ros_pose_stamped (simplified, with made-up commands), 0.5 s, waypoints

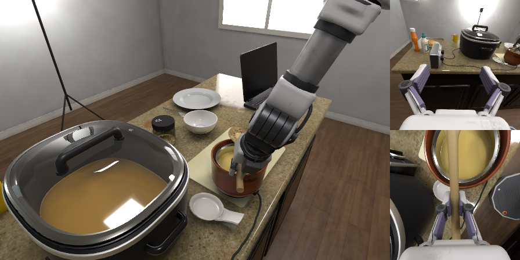R 492 -326 168, 8 -41 -91, -94 27 -21, 13. L 601 346 273, 62 -78 -7, -77 -63 7, 96. Camera 661 91 587, -11 -82 -55, -99 14 -1
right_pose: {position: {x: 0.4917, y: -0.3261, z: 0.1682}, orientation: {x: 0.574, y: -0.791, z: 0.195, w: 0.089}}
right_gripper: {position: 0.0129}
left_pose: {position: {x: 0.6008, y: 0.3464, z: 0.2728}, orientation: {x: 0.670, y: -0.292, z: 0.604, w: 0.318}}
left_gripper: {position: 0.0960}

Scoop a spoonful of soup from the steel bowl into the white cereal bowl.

right_pose: {position: {x: 0.4918, y: -0.4080, z: 0.1901}, orientation: {x: 0.613, y: -0.760, z: 0.200, w: 0.080}}
right_gripper: {position: 0.0000}
left_pose: {position: {x: 0.6009, y: 0.3458, z: 0.2729}, orientation: {x: 0.671, y: -0.292, z: 0.604, w: 0.317}}
